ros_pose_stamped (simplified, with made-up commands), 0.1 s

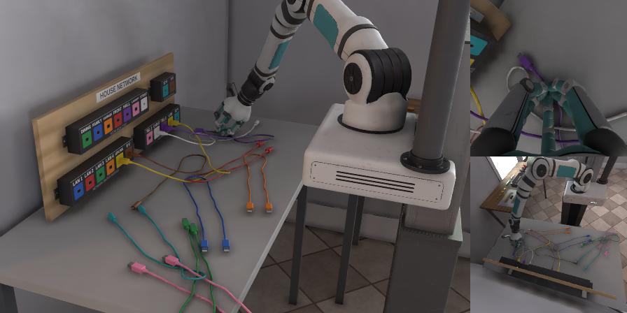R 592 -473 19, 57 -6 -82, -82 9 -57, 4, tips 0 -10 145, 9 -3 145, 6 8 145, -7 8 145, -9 -3 145. Base. Camera -9 1155 707, 29 -86 -41, -94 -33 3
pose: {position: {x: 0.5916, y: -0.4733, z: 0.0191}, orientation: {x: -0.637, y: 0.710, z: -0.223, w: 0.200}}
gripper: {position: 0.0037}
thumb: {thumb_x: 0.0000, thumb_y: -0.0095, thumb_z: 0.1451}
index: {index_x: 0.0092, index_y: -0.0032, index_z: 0.1454}
middle: {middle_x: 0.0060, middle_y: 0.0077, middle_z: 0.1449}
ring: {ring_x: -0.0067, ring_y: 0.0078, ring_z: 0.1446}
little: {little_x: -0.0093, little_y: -0.0032, little_z: 0.1453}
base: {forward: 0.0000, left: 0.0000, turn_left: 0.000}

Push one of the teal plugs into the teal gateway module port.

pose: {position: {x: 0.5675, y: -0.4961, z: 0.0197}, orientation: {x: -0.602, y: 0.740, z: -0.232, w: 0.189}}
gripper: {position: 0.0002}
thumb: {thumb_x: 0.0000, thumb_y: -0.0085, thumb_z: 0.1441}
index: {index_x: 0.0063, index_y: -0.0022, index_z: 0.1434}
middle: {middle_x: 0.0040, middle_y: 0.0057, middle_z: 0.1439}
ring: {ring_x: -0.0047, ring_y: 0.0068, ring_z: 0.1436}
little: {little_x: -0.0063, little_y: -0.0022, little_z: 0.1433}
base: {forward: 0.0001, left: 0.0000, turn_left: 0.000}
